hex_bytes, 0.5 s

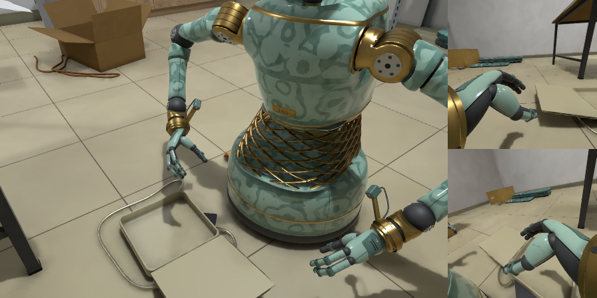R -79 530 680, 65 52 -56, -64 -4 -77, 68, tips 13 -1 104, 18 79 106, 3 80 105. L 192 553 417, -72 65 23, 51 28 81, 47, tips 13 -10 105, 17 -70 105, 3 -70 105. Camera 728, 0 57 82, 100 0 0

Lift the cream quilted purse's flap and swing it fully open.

done
